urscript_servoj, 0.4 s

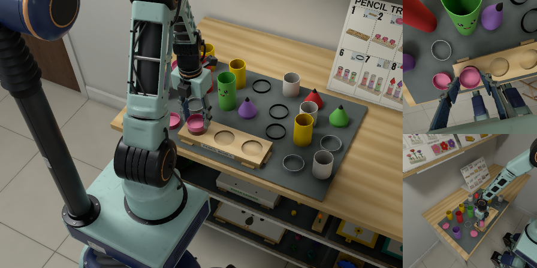R joints -10 24 8 128 -7 28 23, 384 107 74, -1 0 -100, 0 -100 0, 58. Torso joints 339. Base. Camera -486 -511 1189, 55 38 -74, 50 -86 -8
servoj([-0.1717, 0.4251, 0.1367, 2.2369, -0.1148, 0.4917, 0.3948])
rq_move(149)
set_torso([0.339])
set_base([0.000, 0.000, 0.0000])

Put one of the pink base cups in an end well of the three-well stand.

servoj([-0.1725, 0.4516, 0.1288, 2.2446, -0.1225, 0.4575, 0.3956])
rq_move(153)
